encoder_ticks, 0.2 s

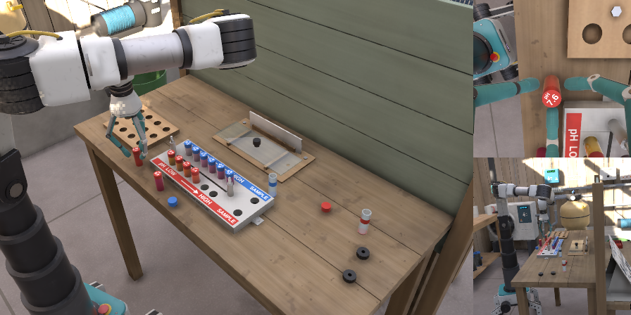R joints 87 42 -111 120 -104 72 -49, 349 -104 48, 0 0 -100, 64 -77 0, 35, tips 0 -24 200, 21 12 199, -21 12 200. Torso joints 446. Base. Camera -363 -825 814, 68 37 -64, 45 -89 -4
3043,2524,789,3415,864,2866,1490,35,0,-24,200,21,12,199,-21,12,200,446,0,0,2048

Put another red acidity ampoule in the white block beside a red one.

3043,2524,789,3415,864,2867,1490,23,0,-18,200,15,9,200,-15,9,200,446,0,0,2048
